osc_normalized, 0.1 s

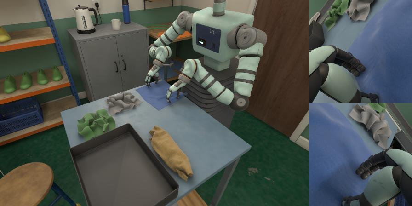R 428 -101 13, 1 0 -100, 99 11 1, 43, tips 13 11 105, 17 66 105, 4 68 105. L 416 100 13, 1 0 -100, -100 2 -1, 44, tips 12 -10 105, 18 -67 105, 3 -67 105. Base. Camera 912 711 576, -42 -68 -60, -85 53 -1

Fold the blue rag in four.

[0.000, 0.000, 0.000, 0.000, 0.000, 0.000, 0.39, -0.002, 0.006, 0.000, 0.000, -0.016, 0.000, 0.000, -0.007, 0.001, 0.000, 0.000, 0.000, 0.000, 0.000, 0.000, 0.37, 0.000, 0.000, 0.000, 0.000, 0.015, 0.000, 0.000, 0.006, 0.002, 0.000, 0.000, 0.000]
